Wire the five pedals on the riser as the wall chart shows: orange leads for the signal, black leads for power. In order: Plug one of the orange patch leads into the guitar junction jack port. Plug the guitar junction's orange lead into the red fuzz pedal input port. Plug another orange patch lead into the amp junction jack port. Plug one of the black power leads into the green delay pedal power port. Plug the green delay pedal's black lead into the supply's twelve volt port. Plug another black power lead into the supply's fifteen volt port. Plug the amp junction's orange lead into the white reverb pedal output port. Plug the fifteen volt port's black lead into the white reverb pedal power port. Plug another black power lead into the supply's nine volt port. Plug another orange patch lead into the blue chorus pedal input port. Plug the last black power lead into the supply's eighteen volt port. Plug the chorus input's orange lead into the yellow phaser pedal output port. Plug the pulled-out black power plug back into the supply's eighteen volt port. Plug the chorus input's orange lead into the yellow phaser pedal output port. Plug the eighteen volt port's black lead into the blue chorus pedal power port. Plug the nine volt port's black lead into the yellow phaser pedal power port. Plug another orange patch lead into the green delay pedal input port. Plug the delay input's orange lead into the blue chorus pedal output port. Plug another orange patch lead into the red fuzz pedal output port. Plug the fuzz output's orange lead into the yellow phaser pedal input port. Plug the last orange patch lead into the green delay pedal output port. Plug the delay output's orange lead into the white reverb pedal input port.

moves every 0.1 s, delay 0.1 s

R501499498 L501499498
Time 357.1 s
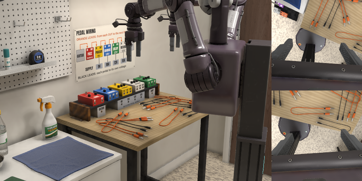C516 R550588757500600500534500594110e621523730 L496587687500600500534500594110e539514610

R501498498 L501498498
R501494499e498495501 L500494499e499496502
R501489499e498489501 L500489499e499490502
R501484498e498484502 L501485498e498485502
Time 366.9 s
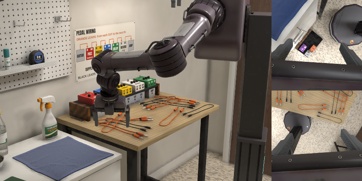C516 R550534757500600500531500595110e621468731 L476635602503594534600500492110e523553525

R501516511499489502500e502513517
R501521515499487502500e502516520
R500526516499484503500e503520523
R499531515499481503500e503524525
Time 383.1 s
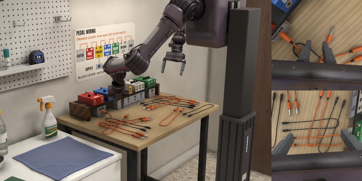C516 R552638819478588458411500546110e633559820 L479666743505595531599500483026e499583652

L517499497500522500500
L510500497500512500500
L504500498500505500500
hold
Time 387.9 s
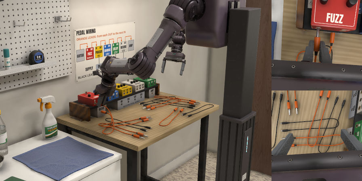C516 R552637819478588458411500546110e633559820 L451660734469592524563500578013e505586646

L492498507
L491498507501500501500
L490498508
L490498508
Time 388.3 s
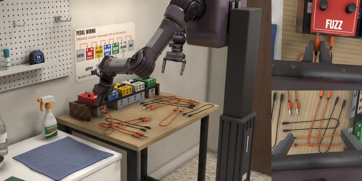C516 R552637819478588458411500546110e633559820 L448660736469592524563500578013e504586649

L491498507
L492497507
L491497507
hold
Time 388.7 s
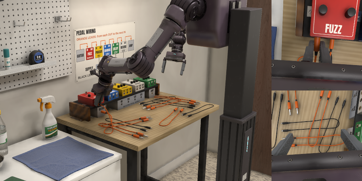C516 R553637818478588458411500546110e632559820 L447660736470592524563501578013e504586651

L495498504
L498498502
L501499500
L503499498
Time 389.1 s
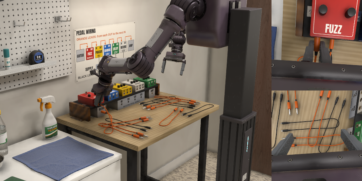C516 R552638819478588458411500546110e632559820 L447660736470592524563500578013e504586649

L503499498501500500500
hold
L503499499500500500500
hold
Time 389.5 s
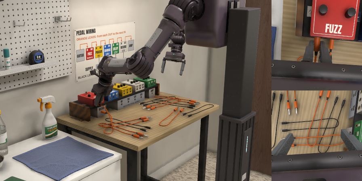C516 R552638819478588458411500546110e633559820 L447660736469592525563500578013e504586649

L501499499
hold
hold
hold
L501499499
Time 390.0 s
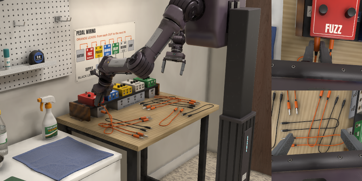C516 R552637819478588458411500546110e633559820 L447660736469592525563500578013e504586649

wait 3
R500500498500500500460 L501499499500500500510
R496503495501501499460e494500501 L501499499500500500507
R491508490502503499460e492499502 L501498499
R482515481503506499500e487501502 L502493497500501500500
R474522474503508498460e483509498 L505486496500504500540
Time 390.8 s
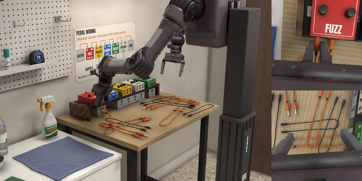C516 R549641816478589461413500549095e631559820 L448659737469592525563500578019e504586648

R469525469504510498460 L508480494501513500540
R467527467505511497460 L511476492501523501540
R466528466505512497460 L514478488501534501540
R467529467504511497460 L518482486502543500540
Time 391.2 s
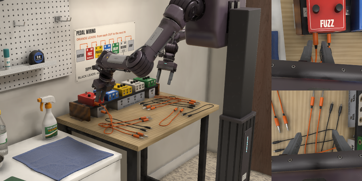C516 R534652803476592470421500562063e620568816 L452650734476591533581500558029e502581640

R469527470504510497470 L521484485502547500540
R473524473504510498500 L522486484503548500540
R481517480503507499500 L523487483503548500540
R489510487501504499500 L523486483502548499530
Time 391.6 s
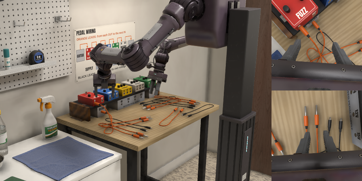C516 R521664790477595478432500573030e608576809 L460644727504590544600500491087e497572634

R495504494 L523486483502547499500e477477511
R500501499500501500500 L520487484502543499500e474471512
L514490486501531499500e480477512
L510493491500520499500e487486511
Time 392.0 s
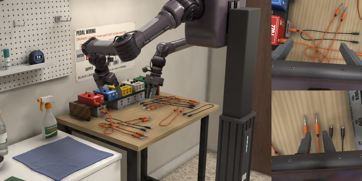C516 R519666787477595480434500575026e606577808 L469639719532589534572500431110e488561637

L506496495500510499500
L502498498500503500500
hold
hold
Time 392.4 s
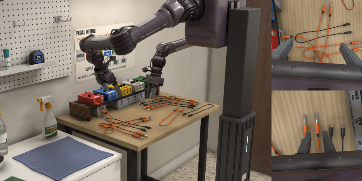C516 R519666787477595480434500575026e606577808 L471637718537588529562500422110e486559639

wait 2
R501499501 L503500501
hold
L502499501
R502500500
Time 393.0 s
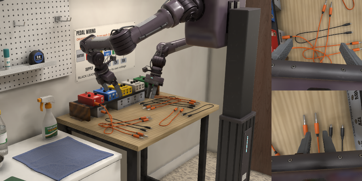C516 R519666788477595480434500575026e606577808 L471638718537588529562500422110e486560639

hold
R502501500
R500508498
R498517497500499500500
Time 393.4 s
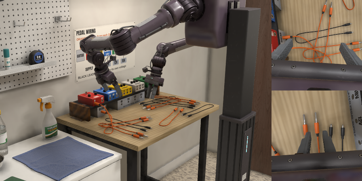C516 R519668787477595479434500575026e606577807 L471638718537588529562500422110e486560639

R497524497
R497526497
R500521498
R501513499
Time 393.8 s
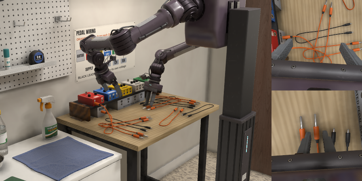C516 R517678786477595479433500575026e601580803 L471638718537588529562500422110e486560639

R502505499
R502501500
hold
R501499500501500500474
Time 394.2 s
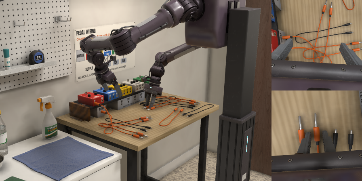C516 R517680786477595479434500575026e601581802 L471638718537588529562500422110e486560639

hold
hold
hold
hold
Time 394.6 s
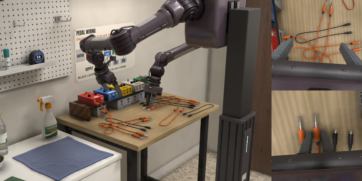C516 R517680786477595480434500575014e601581802 L471638718537588529562500422110e486560639

hold
hold
hold
hold
hold
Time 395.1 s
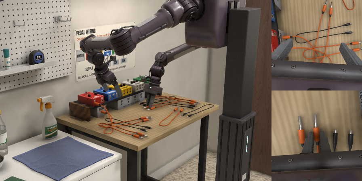C516 R517680786477595480434500575013e601581802 L471638718537588529562500422110e486560639

R502494502500501500500
R504489505500505500500
R508483514500514500500
R512480523499523500500
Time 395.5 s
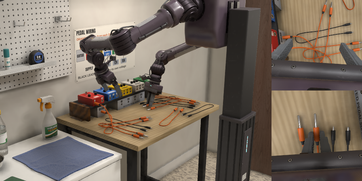C516 R518676789475595483442500581013e606580805 L471638718537588529562500422110e486560639

R517482534500534500500
R521486541500542500500
R523488544500545500500e530497504
R522489545500545500500
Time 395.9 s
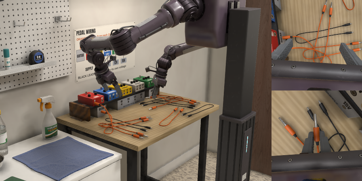C516 R527669806470595499498500600013e621579807 L471638718537588529562500422110e486560639

R521494544500544500500
R520500541500541500500
R515508532501532500500
R509515523501521500500
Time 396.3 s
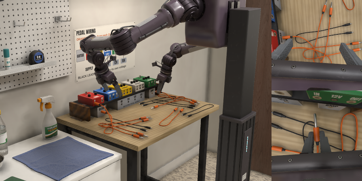C516 R535669824475595517555500583013e627580806 L471638718537588529562500422110e486560639

R503515513500511500500
R499511505
R499505501
hold
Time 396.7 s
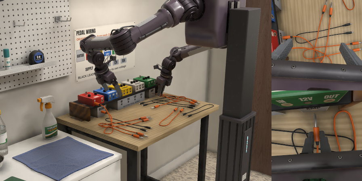C516 R535674828477595519563500577013e624582804 L471638718537588529562500422110e486560639

hold
hold
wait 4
R499500500
R497500502501501501500
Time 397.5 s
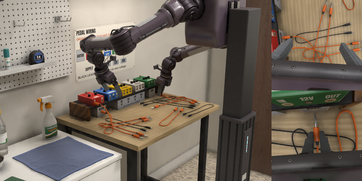C516 R535674828477595519563500578013e624582804 L471638718537588529562500422110e486560639

R496499504
R495499505
R493499506
R492499507
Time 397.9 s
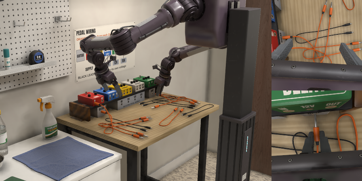C516 R532674830476595520564500577013e621582804 L471638718537588529562500422110e486560639

R492498506
R492497507501500501500
R490496509
R489496509
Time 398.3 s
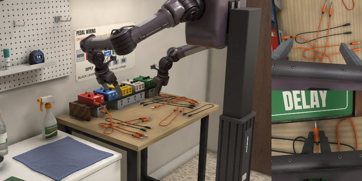C516 R530675832477595519563499577014e618582804 L471637718537588529562500422110e486560639

R489497509
R488497510
R488497510
R489496509
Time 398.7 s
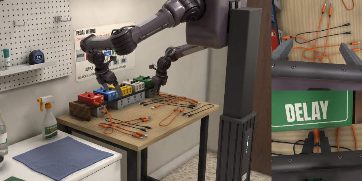C516 R528675833478596519563499577014e614582804 L471637718537588529562500422110e486560639

R491496508
R493496506
R497496502
R501496499
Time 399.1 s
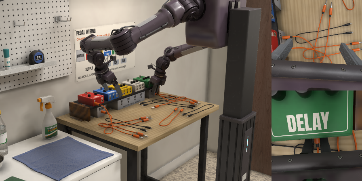C516 R527675834478596519563499577013e614582804 L471638718537588529562500422110e486560639

R503497497
R505497495501500502500
R505497495
hold
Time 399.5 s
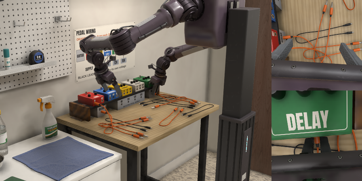C516 R527675834476595520564500577013e616582804 L470638719537588529563500422110e486559639

hold
R505497495500500500500
hold
hold
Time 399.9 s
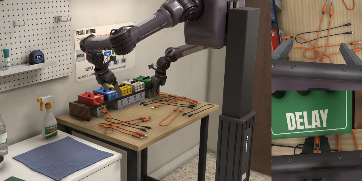C516 R527675834476595520564500577013e617582804 L471638718537588529562500422110e486559638

R503497497
R502497498
hold
hold
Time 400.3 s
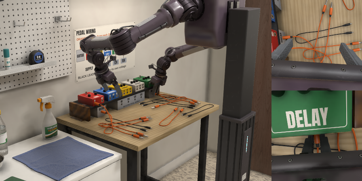C516 R527675834477595520564500577013e616582804 L471638718537588529562500422110e486559639

R501499499
hold
hold
hold
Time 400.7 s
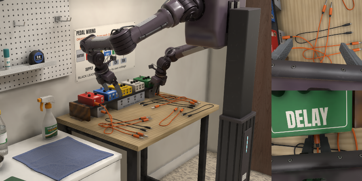C516 R527675834476595520564500577013e616582804 L471638718537588529562500422110e486559639

R501499499500500500510
R501499499500500500507
hold
hold
